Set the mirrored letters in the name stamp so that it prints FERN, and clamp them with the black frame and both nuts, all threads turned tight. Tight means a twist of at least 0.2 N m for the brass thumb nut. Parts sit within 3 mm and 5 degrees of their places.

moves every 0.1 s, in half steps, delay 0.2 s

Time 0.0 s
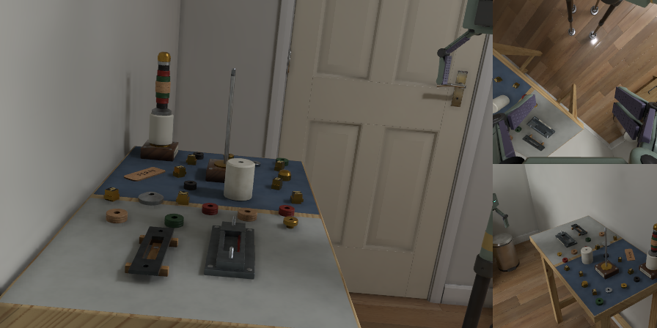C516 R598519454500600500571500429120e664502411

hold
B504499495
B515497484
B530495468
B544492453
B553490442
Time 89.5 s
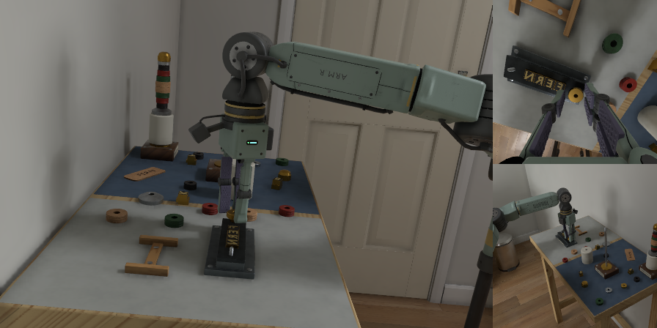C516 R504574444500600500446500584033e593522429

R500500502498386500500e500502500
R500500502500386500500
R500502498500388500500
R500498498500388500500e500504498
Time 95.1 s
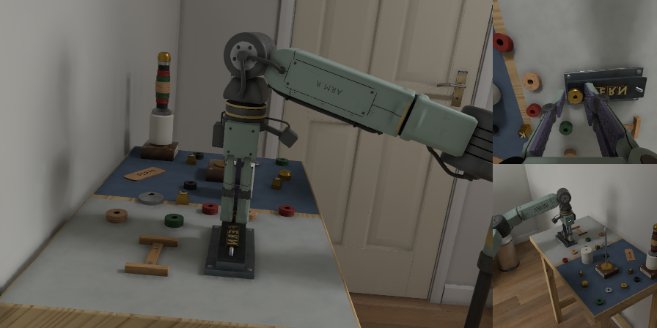C516 R504574444500600500492500400034e590535426

R500500500500408500500
R500500498498390500500
R500500500500386500500
R500500502500388500500
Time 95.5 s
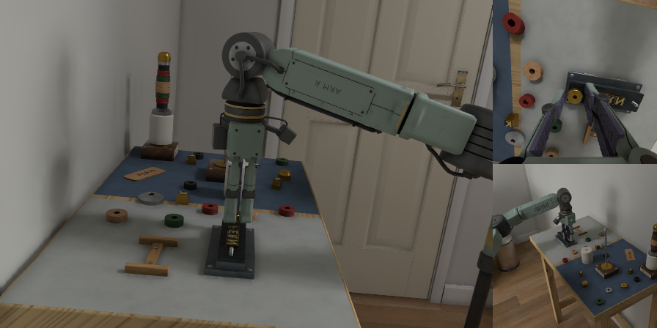C516 R504574444500600500537500407033e590533427

R500500500500386500500
R498500500500388500500
R500500498500386500500
R500500498498386500500
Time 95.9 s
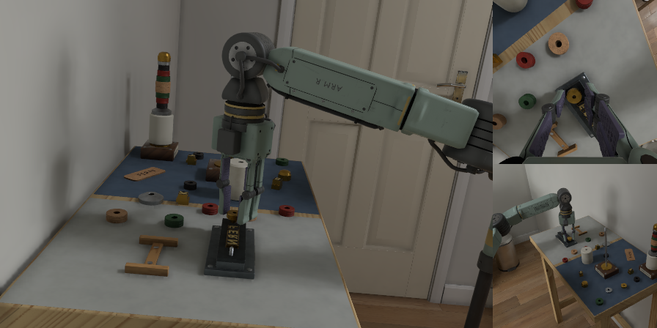C516 R504574444500600500594500465033e591531427

R500500500498384500500
R500500502500384500500
R500500500500388502500
R500498498500388502500
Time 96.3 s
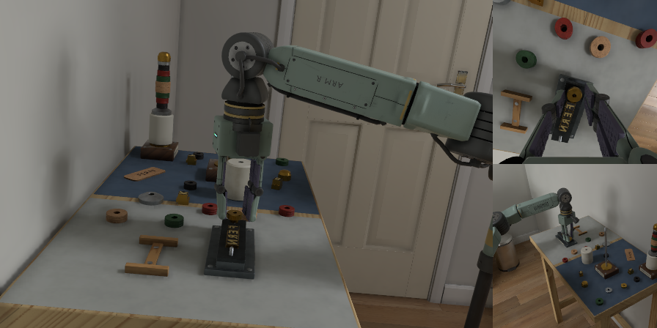C516 R504574444501600500588500547033e591529428

R500498500500388500500
R500500500500386500500
R500502500500386500500
R502500500500386500500
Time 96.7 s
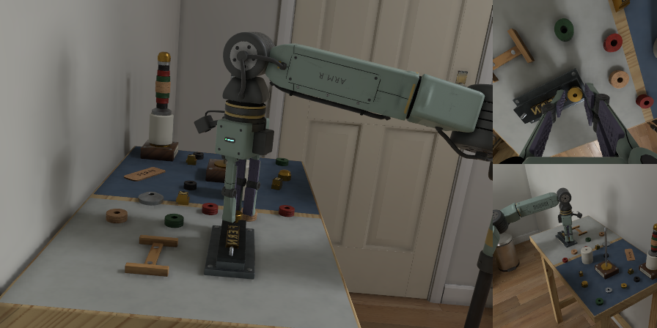C516 R504574444500600500526500597033e592526428

R500498500500386500500
R500500500500386500500
R500500500500386500500
R500500500500390500500
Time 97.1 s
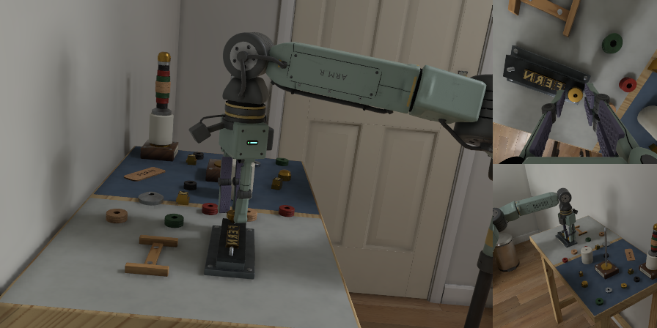C516 R504574444500600500444500583033e593522429

R500500500500388500500e500502500
R500500500500388500500
R500502500500386500500e502496500
R500498500498388500500e500504498
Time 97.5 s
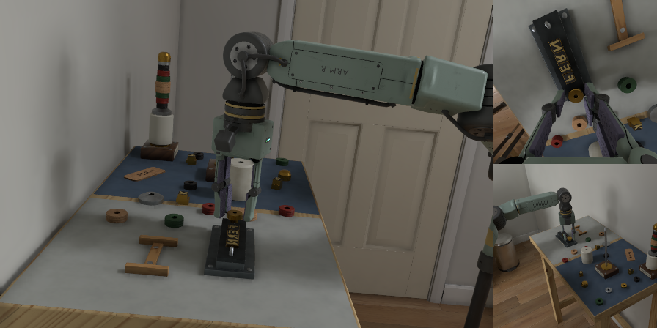C516 R504574444500600500401500515033e593521430

R500500502500386500500
R500502500500386500500
R502498500500396500500
R500498502500440500500
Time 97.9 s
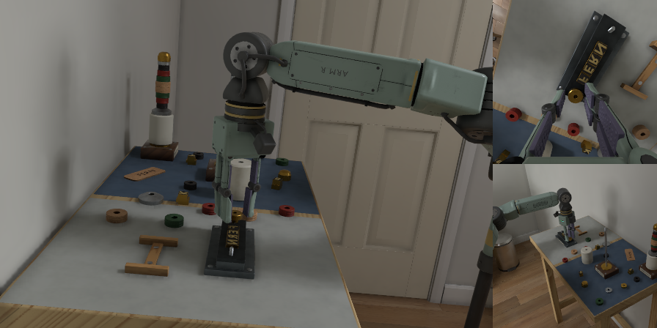C516 R504574444500600500430500429033e593520430

R500500500500478500500
hold
R500500498500500500485
hold
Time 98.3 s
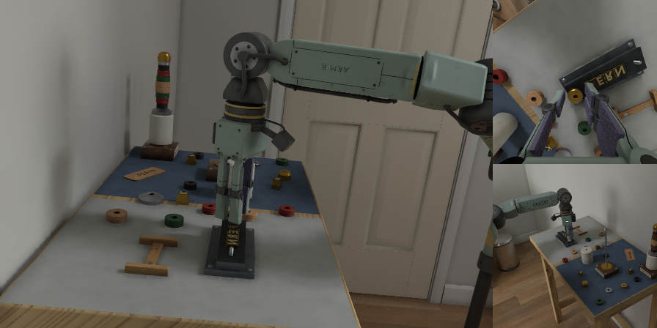C516 R504574444500600500452500413033e594518431

hold
hold
R500500500
hold
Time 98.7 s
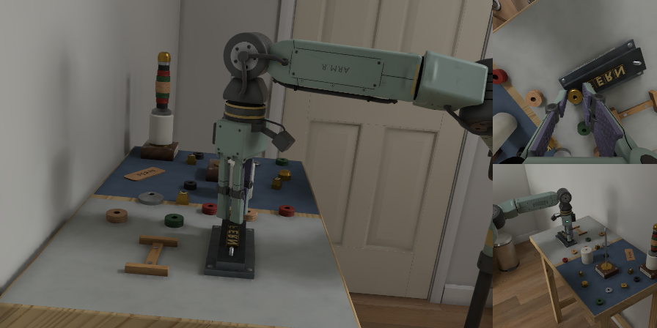C516 R504574444500600500452500413024e593518431

R500500500500510500492
R500500500500552500500
R500500500500592500500
R500500500500610500504
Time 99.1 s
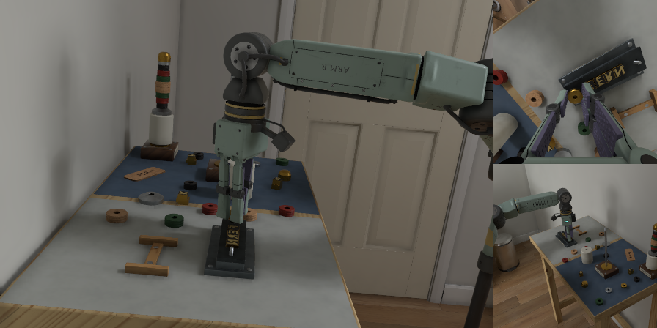C516 R504574444500600500445500416023e593519430

R500500500500610500500
R502500500500612500500
R502500500500614500500
R502500500500616498500
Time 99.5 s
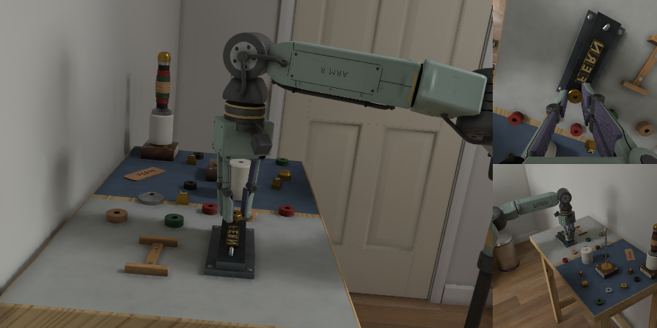C516 R504574444500600500402500480023e593523429

R502500500500614498500
R502500500500612498500
R502500500500612498500
R504500501500614498500
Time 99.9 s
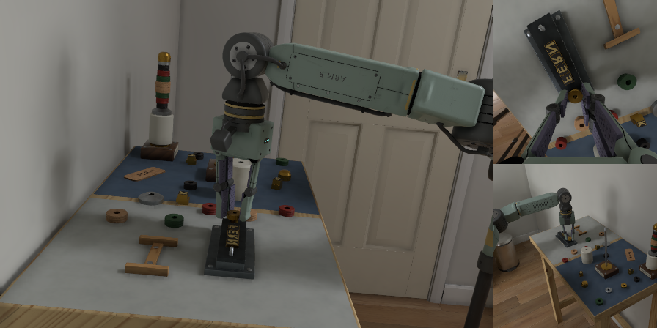C516 R504574444500600499426500568023e592526428

R504500501500612498500
R504500501500614498500
R504500501500614498500
R504500499500614498500
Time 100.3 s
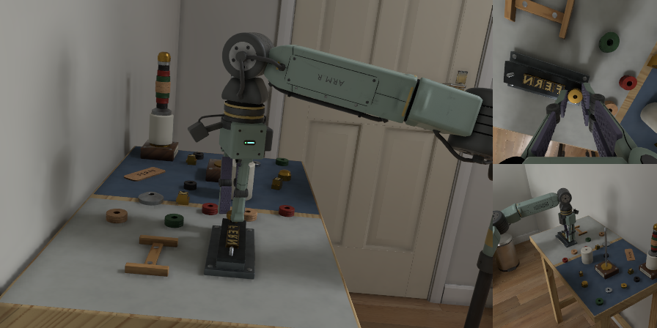C516 R504574444500600500501500600023e591529427

R504500499500612498500
R504500499500612498500
R504500499500612498500
R504500499500612498500
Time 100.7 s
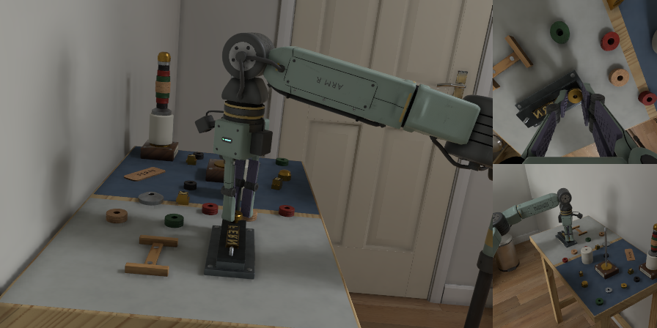C516 R504574444499600500568500573023e591531427

R502500499500614498500
R502500499500614498500
R502500499500614500500e500498500
R502500499498612500500
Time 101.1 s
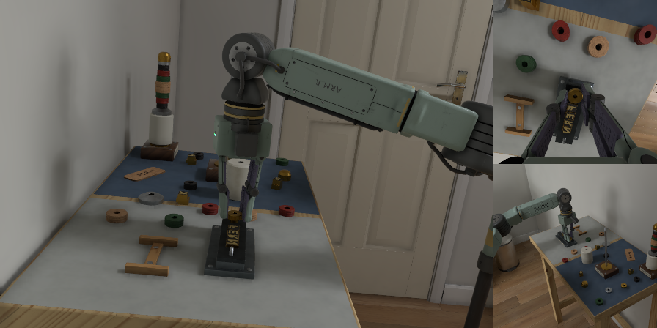C516 R504574444500600500600500499023e590534427

R502500499498614500500
R502500499500612500500
R502500499500612498500
R502500499500612498500
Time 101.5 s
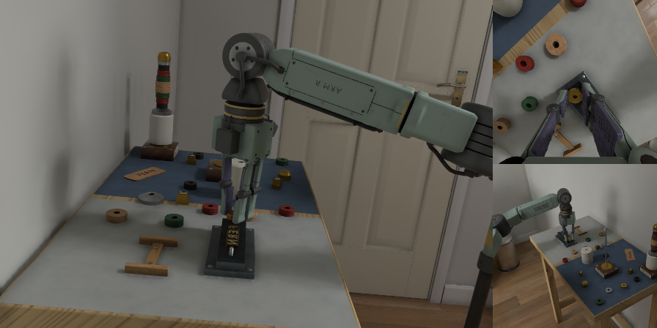C516 R504574444500600500566500425023e590534426

R502500499500602500500
R502500499500562500500
R502500499500520500500
hold
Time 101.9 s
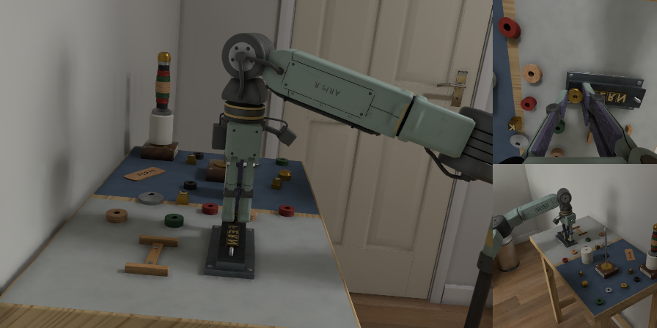C516 R504574444500600500496500400023e590535426

hold
R500500500500500500500
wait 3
R500500500500500500510
hold
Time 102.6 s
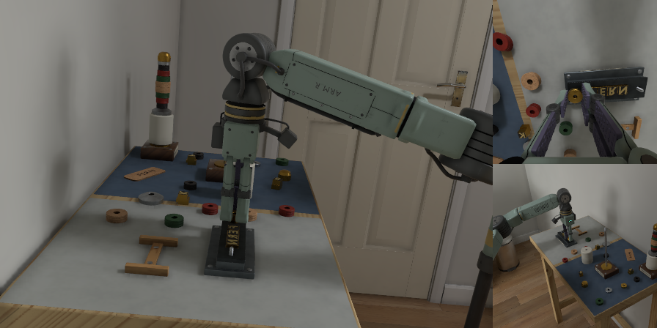C516 R504574444500600500492500400023e590535426

hold
hold
R500500500500494500500
R500500500500456500500
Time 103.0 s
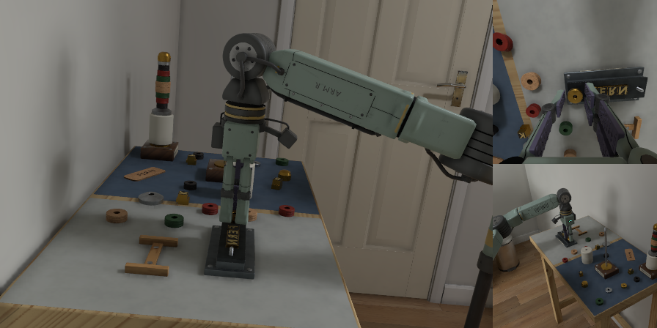C516 R504574444500600500492500400033e590535426

R500500498500414498500
R500500498500392498500
R500500500498388500500
R500500500498390500500
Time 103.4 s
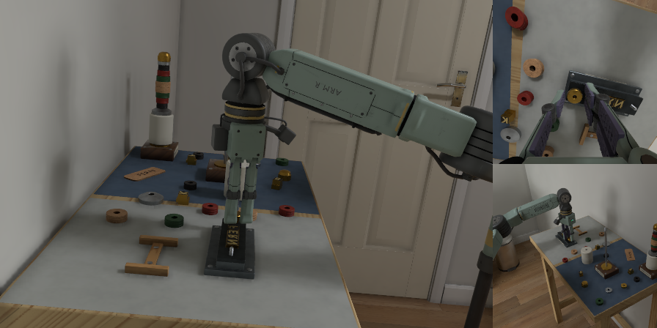C516 R504574444500600500543500410033e590534427

R500500500500388500500
R500500500500386500500
R500500500500386500500
R500498500500386502500
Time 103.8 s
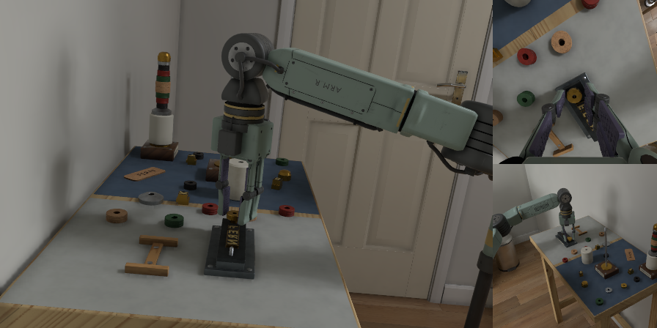C516 R504574444501600500598499481033e590532427

R500500498500388500500
R500500498500388500500
R500500500500388500500
R500500502500388500500
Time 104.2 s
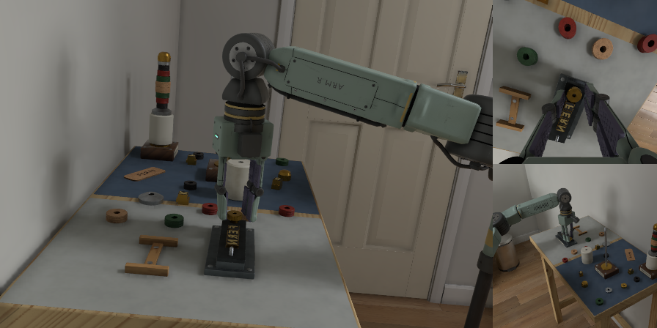C516 R504574444500600500580500560033e591530427

R500500500500388500500
R500500500500388500500
R500500500498394500500
R500500500500428500500
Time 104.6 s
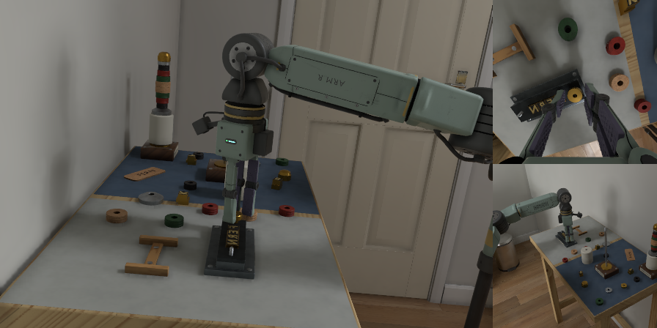C516 R504574444500600500521500598033e592527428

R500500500500470500500
hold
R500500500500500500479
hold
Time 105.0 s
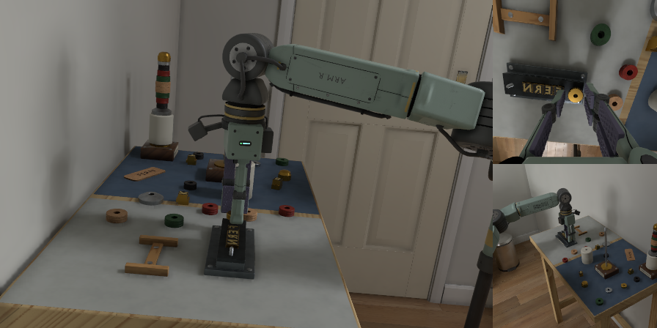C516 R504574444500600500488500599033e592526428

hold
hold
hold
hold
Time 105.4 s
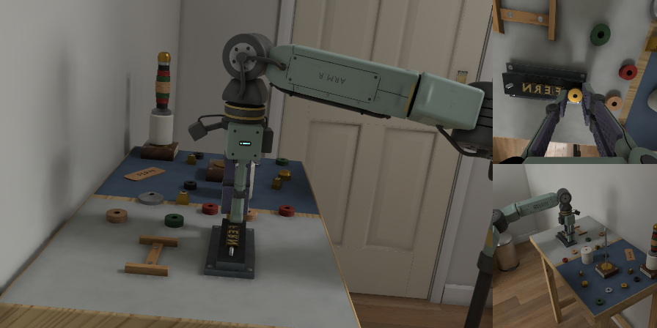C516 R504574444500600500488500599024e592526428

R500498500500506500500
R500498500500536500500
R500498500500574500500
R500498500500594500500
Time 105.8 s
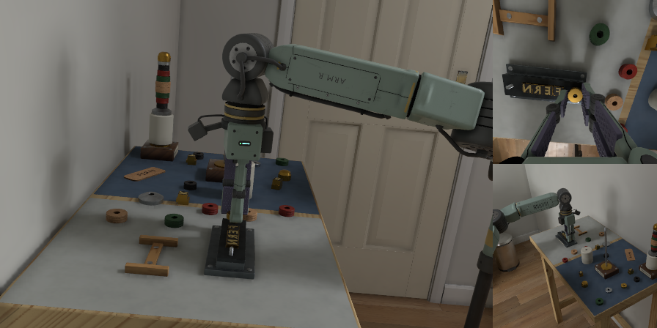C516 R504574444500600500506500600023e592526428

R500498500500598500500
R500498500500596500500
R502498500500594500500
R502498500500596500500
